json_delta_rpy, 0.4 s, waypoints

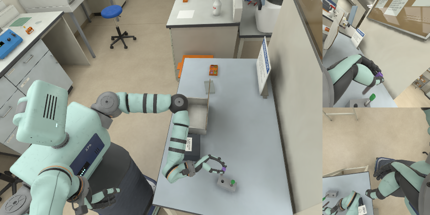R 334 -63 1170, 51 59 -63, -36 -51 -78, 39, tips 12 13 104, 18 65 105, 3 65 105. L 597 222 978, 99 -1 -11, -1 -100 0, 11, tips 12 -28 105, 18 -52 106, 3 -52 105. Base. Camera 611 -78 1762, -39 49 -78, 88 46 -16

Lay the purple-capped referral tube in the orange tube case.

{"right": {"position": {"x": 0.2, "y": 0.0, "z": 0.0}, "thumb": {"thumb_x": -0.1, "thumb_y": -0.2, "thumb_z": 0.0}, "index": {"index_x": 0.0, "index_y": 0.5, "index_z": -0.1}, "middle": {"middle_x": 0.0, "middle_y": 0.1, "middle_z": 0.0}}, "left": {"position": {"x": -2.2, "y": 0.4, "z": 11.4}, "rotation": {"roll": 0.0, "pitch": -0.2, "yaw": 0.1}, "grip": 0.00, "thumb": {"thumb_x": 1.4, "thumb_y": -13.5, "thumb_z": -4.2}, "index": {"index_x": -0.6, "index_y": 9.5, "index_z": -3.0}, "middle": {"middle_x": 0.3, "middle_y": 4.8, "middle_z": -1.8}}, "base": {"forward": 0.0, "left": -0.1, "turn_left": 0.0}}
